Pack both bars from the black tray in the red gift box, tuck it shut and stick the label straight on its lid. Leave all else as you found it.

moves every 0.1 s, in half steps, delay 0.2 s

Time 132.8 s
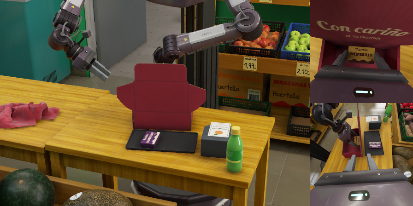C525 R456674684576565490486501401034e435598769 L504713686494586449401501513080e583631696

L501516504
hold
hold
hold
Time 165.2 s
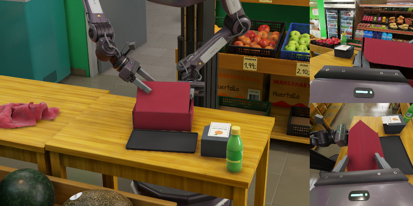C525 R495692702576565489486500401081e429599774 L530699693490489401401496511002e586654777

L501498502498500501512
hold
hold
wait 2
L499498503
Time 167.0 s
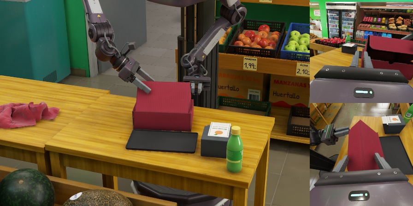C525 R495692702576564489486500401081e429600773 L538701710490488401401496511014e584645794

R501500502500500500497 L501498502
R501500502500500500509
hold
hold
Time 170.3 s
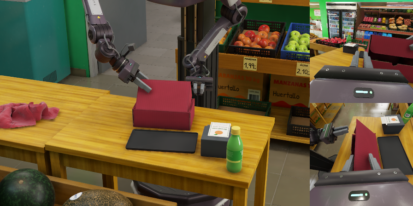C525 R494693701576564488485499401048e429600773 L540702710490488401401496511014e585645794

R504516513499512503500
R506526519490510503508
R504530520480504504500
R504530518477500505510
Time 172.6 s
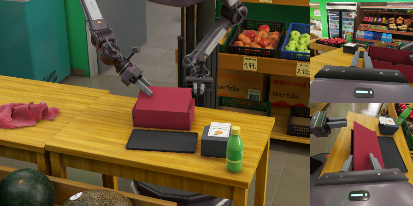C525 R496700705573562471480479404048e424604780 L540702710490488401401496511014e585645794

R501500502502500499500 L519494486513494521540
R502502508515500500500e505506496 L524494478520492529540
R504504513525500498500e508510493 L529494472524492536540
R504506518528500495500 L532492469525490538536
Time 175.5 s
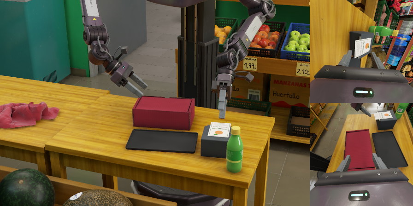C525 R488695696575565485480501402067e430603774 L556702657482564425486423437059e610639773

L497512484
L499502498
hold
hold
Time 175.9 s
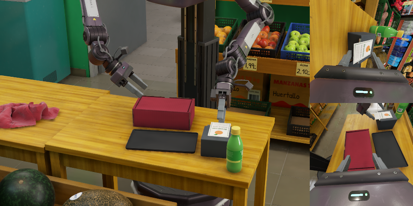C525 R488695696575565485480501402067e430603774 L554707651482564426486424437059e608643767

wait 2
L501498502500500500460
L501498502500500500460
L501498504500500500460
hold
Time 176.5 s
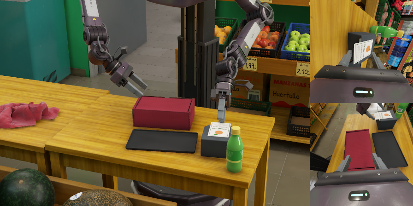C525 R488695696575565485480501402067e430603774 L555707651482564426486424437059e608644767

hold
L499498503500500500460
L498496501498500501466
hold
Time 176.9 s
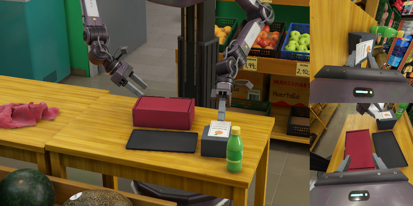C525 R488695696575565485480501402067e430603774 L555707652482565426486424437034e608643767

hold
hold
hold
hold
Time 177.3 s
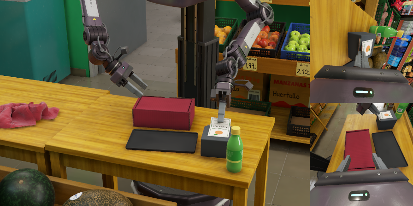C525 R488695696575565485480501402067e430603774 L554707651482564425486423437000e608643767

hold
Le518486477
Le534474462
Le537472457
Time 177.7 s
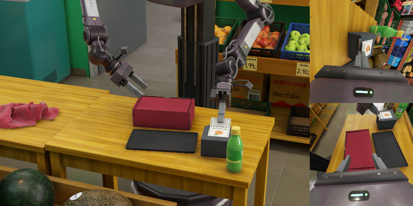C525 R488695696575565485480501402067e430603774 L554707651482564425486423437000e608643767

Le532472456
L501490504e528472464
L503472510e520476485
L503452516
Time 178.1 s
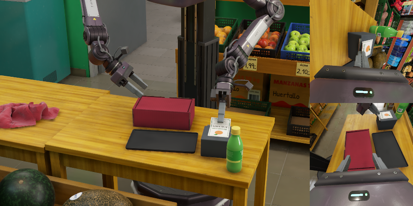C525 R488695696575565485480501402067e430603774 L554707651482564425486423437000e615637759

L503434522
L502426525
L491432530
L472446538e496498528
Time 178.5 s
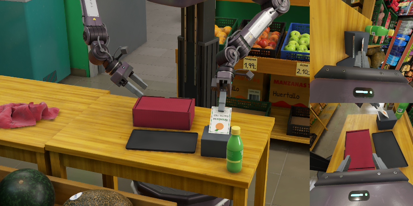C525 R488695696575565485480501402067e430603774 L555697654482564425486423437000e620631760

L451468551e483516524
L433486561500498500500e478528511
L424494566
L421496569
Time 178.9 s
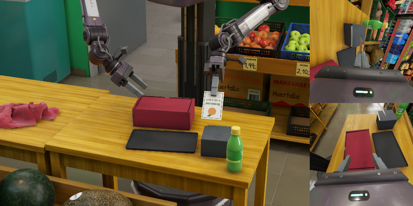C525 R488695696575565485480501402067e430603774 L547686664483564425486423437000e621629766

L421498569
L421498569499498498500
L421496569
L419496570
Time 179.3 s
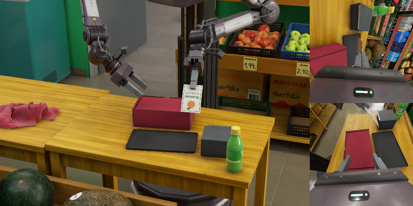C525 R488695696575565485480501402067e430603774 L532685677483564426487424437000e612639767

L423498567
L433498559
L451498545500498500500e437514541
L469498529e456504539
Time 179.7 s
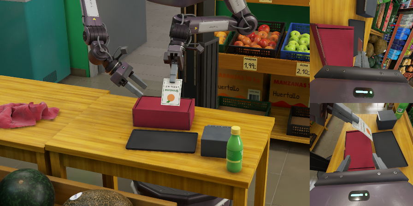C525 R487695696575565485480501402067e430603773 L512685693484564425486424437000e593651774

L487498512e477500520
L497500505e494502506
hold
hold
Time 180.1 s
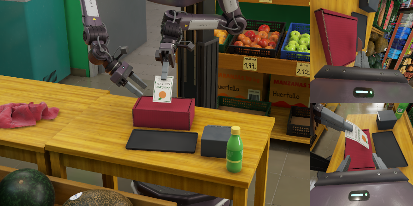C525 R487695696575565485480501402067e430603773 L506684698485564425487424437000e583653781

hold
R501498502500500500460 L500518500
R501498502500500500460 L497536499
R501498502500500500460 L498542507
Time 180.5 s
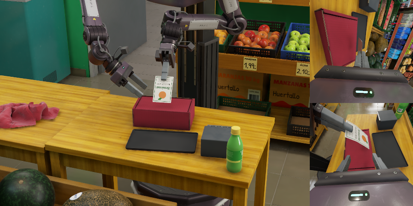C525 R487695696575565485480501402067e430603773 L506685698484564425487424437000e583653782

L502540518
R501498504498500501471 L504540526
R505500503 L506538525
R523506499 L505536522
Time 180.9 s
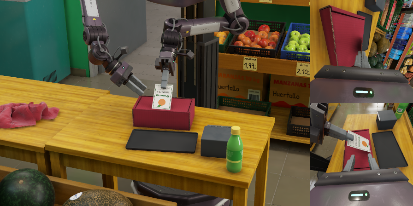C525 R487695696575565485480501402032e430603773 L506695700485564425487424437000e585653780

R546512494 L502532514
R574520487 L502528508
R585526483 L503522503
R568532489500500500500 L503510501
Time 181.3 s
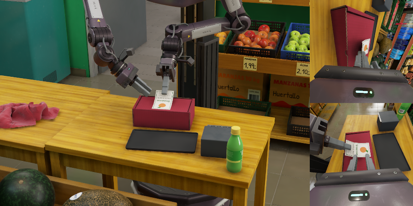C525 R495697695575565485480500402024e432605772 L507703704485564425487424437000e587651781

R538538494
R515536500
R503528503
R499514504
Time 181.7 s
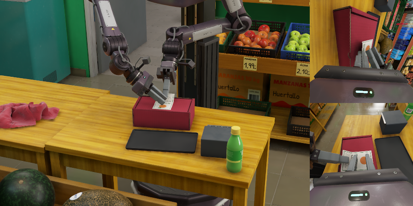C525 R507705692575565485480501402024e443612767 L507705704484565425487424437000e588652781

L499496503
hold
hold
L500500500500500500500
hold
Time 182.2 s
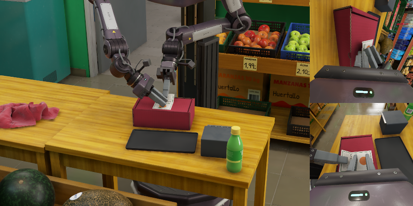C525 R508706692576563484480499402024e445614767 L507705704485565425487424437000e587652780

hold
hold
L500500500500500500500
hold
hold
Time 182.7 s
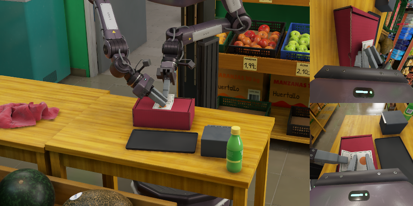C525 R508706692576563484480499402024e445614767 L507705704485565426487424436000e587652780

hold
L500500500500500500512
hold
hold
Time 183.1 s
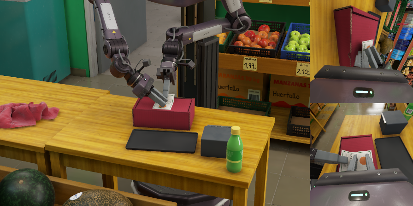C525 R508706692576563484480499402024e445614767 L507705704485565426487424436000e587652780

hold
L501500502
hold
L502498506
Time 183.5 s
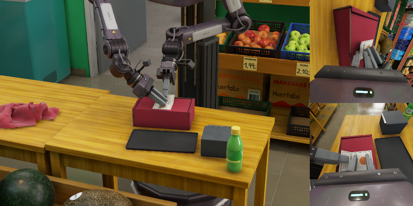C525 R508706692576563484480499402024e445614767 L507705704484565426487424436012e587652780

L504484520498500501500
R496510508 L511468534
R497498509 L531460532
R498488513 L547460523
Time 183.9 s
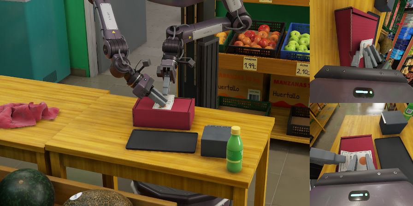C525 R508706692576563484480499402024e445614767 L508703706484564425487423437012e588651781

R506486525 L550468513
R510492539 L543478509
R506502538 L525488507
R503510530
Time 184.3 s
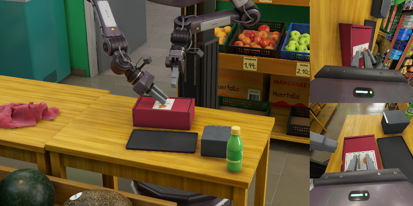C525 R508704695575564485480500402024e441612768 L516696710484565425487424437012e597644784

R502514518 L498498501
R500516506
L501500502
hold
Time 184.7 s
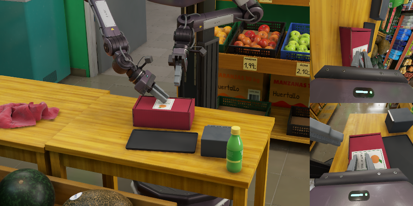C525 R509706701575564484480500402024e437612771 L519694711484564425487423437012e600642784

hold
hold
R497490505503500501536 L518494492500500500540
R495470506 L543486484500500500540
R486450502 L566478477500500500540
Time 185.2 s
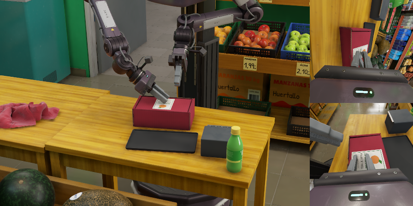C525 R509706701575564484480499402024e438612771 L519694711484564425487423437012e600642784

R469446508 L578474473500500500540
R440454515 L564476478500500500540
R416466520 L541484485499500498527e545466456
R404470522 L520492491e525486465
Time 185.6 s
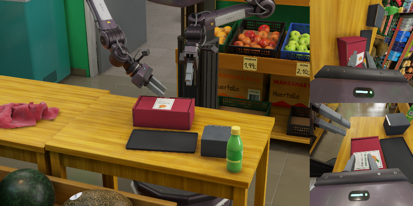C525 R505697701575564485480500402044e432606773 L532690706484565425488424437033e613633778

R410472522 L506496498
R432478517
R457484511
R479492507
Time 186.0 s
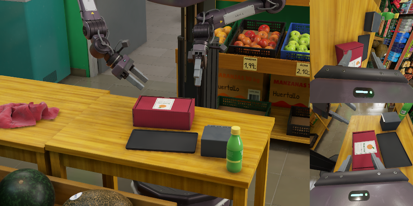C525 R486690705575564485480500402060e422598780 L538688703485565425487424437060e619628772

hold
hold
hold
hold
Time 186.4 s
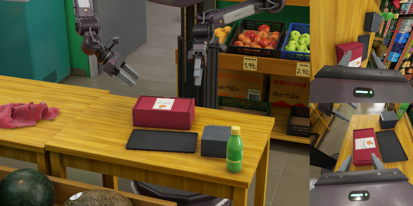C525 R480688707575564485480500402060e419596782 L538688703485565425487424437060e619628772

hold
hold
hold
hold
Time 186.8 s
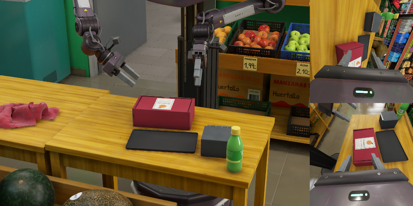C525 R480688707575564485480500402060e420596782 L538688703485565425487424437060e619628772

hold
hold
hold
hold
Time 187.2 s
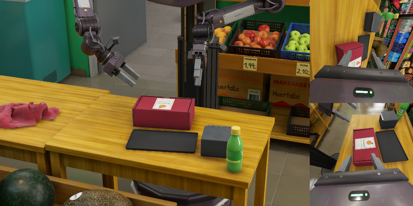C525 R480689707575564485480500402060e420596782 L538688703485565425487424437060e619628772

done
